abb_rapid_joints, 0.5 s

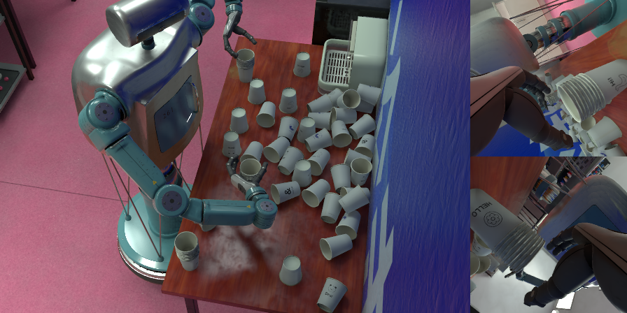R joints 60 13 -69 52 -44 101 -18, 391 27 155, -23 97 -5, -97 -24 -8, 82, tips 15 -2 125, 21 95 125, 4 95 126. L joints 62 121 -135 90 6 83 -63, 90 493 156, 88 -24 -42, 30 95 9, 81, tips 15 1 125, 21 -95 126, 4 -95 126. Torso joints 299. Base. Camera 977 -943 1614, -34 52 -78, 85 52 -3
T_ROB_R: MoveAbsJ [60.0,12.6,-69.4,52.5,-43.9,101.4,-17.5], vmax, fine, tool0;
T_ROB_R: g_MoveTo 81.6;
T_ROB_R: Set_thumb [14.6,-1.8,124.7];
T_ROB_R: Set_index [21.3,94.6,125.2];
T_ROB_R: Set_middle [3.7,94.9,125.6];
T_ROB_L: MoveAbsJ [62.1,120.8,-135.0,90.1,6.4,82.6,-62.7], vmax, fine, tool0;
T_ROB_L: g_MoveTo 81.0;
T_ROB_L: Set_thumb [15.1,1.2,124.6];
T_ROB_L: Set_index [21.0,-94.8,125.8];
T_ROB_L: Set_middle [3.9,-94.7,125.6];
Set_torso [298.6];
Set_base [0.0,0.0,0.0];

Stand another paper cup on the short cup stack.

T_ROB_R: MoveAbsJ [61.9,18.8,-69.4,64.5,-42.2,88.0,3.8], vmax, fine, tool0;
T_ROB_R: Set_thumb [14.7,-1.7,124.7];
T_ROB_R: Set_index [21.2,94.8,125.2];
T_ROB_R: Set_middle [3.7,95.2,125.6];
T_ROB_L: MoveAbsJ [43.3,128.8,-107.9,112.3,-4.5,61.6,-49.2], vmax, fine, tool0;
T_ROB_L: Set_thumb [15.2,1.1,124.7];
T_ROB_L: Set_index [20.9,-95.1,125.7];
T_ROB_L: Set_middle [4.0,-94.9,125.6];
Set_base [-0.1,-0.1,0.0];
